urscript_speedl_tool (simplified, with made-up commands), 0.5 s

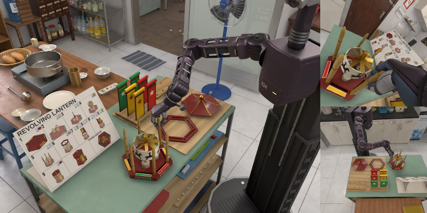R -9 877 977, 0 100 -1, -98 0 -22, 4, tips 13 30 105, 21 51 106, 5 43 105, -9 34 51, -17 32 47. Base. Camera 1049, 0 62 78, 100 0 0

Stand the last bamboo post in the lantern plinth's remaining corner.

speedl(in_tool([-0.011, -0.002, 0.016, -0.11, 0.10, 0.00]), a=5)
rq_move(254)
set_thumb([0.000, 0.000, 0.000])
set_index([0.000, 0.000, 0.000])
set_middle([0.000, 0.000, 0.000])
set_ring([0.000, 0.000, 0.000])
set_little([0.000, 0.000, 0.000])
set_base([0.000, 0.000, 0.000])
